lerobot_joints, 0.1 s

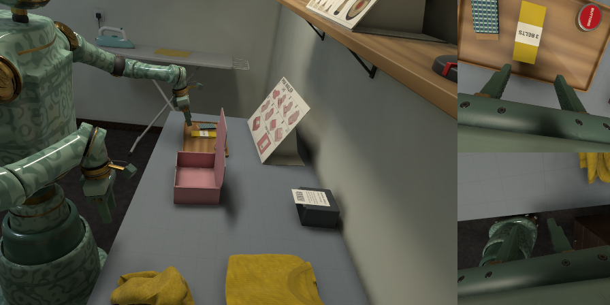R joints 40 73 -53 141 92 -104 96, 324 -287 112, 14 0 -99, 0 -100 0, 44. L joints 46 54 -42 99 84 -98 63, 529 357 98, 31 1 -95, 3 -100 0, 72. Torso joints 338. Base. Camera 510 -960 695, 14 86 -49, 99 -10 11
{"right_j1.pos": 40.0, "right_j2.pos": 72.6, "right_j3.pos": -53.2, "right_j4.pos": 141.1, "right_j5.pos": 91.7, "right_j6.pos": -104.3, "right_j7.pos": 96.2, "right_grip.pos": 40, "left_j1.pos": 46.1, "left_j2.pos": 53.9, "left_j3.pos": -42.5, "left_j4.pos": 98.8, "left_j5.pos": 83.6, "left_j6.pos": -97.7, "left_j7.pos": 63.2, "left_grip.pos": 65, "t1.pos": 337.9, "forward.pos": 0.0, "left.pos": 0.0, "turn_left.pos": 0.0}

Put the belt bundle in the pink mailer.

{"right_j1.pos": 40.0, "right_j2.pos": 72.6, "right_j3.pos": -53.2, "right_j4.pos": 141.2, "right_j5.pos": 91.7, "right_j6.pos": -104.3, "right_j7.pos": 96.3, "right_grip.pos": 40, "left_j1.pos": 49.6, "left_j2.pos": 48.6, "left_j3.pos": -41.7, "left_j4.pos": 87.2, "left_j5.pos": 79.0, "left_j6.pos": -93.4, "left_j7.pos": 54.7, "left_grip.pos": 65, "t1.pos": 337.9, "forward.pos": 0.0, "left.pos": 0.1, "turn_left.pos": 0.0}
